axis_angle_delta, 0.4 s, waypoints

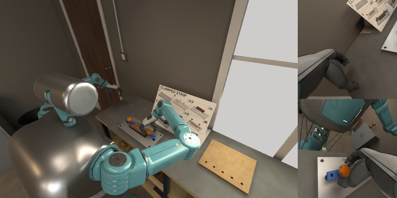R 450 -75 76, 0 0 -100, -60 80 0, 52, tips 15 13 124, 24 80 125, 6 80 125. L 567 355 150, -1 0 -100, -90 44 1, 69, tips 15 -5 125, 24 -88 126, 7 -88 126. Base. Camera -19 -474 760, 64 52 -56, 58 -81 -7

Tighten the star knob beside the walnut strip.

right position: 0.0 0.0 0.0; rotation: -0.27 -0.90 -0.35 0.2; gripper: 4.2; thumb: 0.0 0.5 0.0; index: 0.0 -0.5 0.0; middle: 0.0 -0.5 0.0
left position: 0.0 0.0 0.0; gripper: 6.8; thumb: 0.0 0.0 0.0; index: 0.0 0.0 0.0; middle: 0.0 0.0 0.0
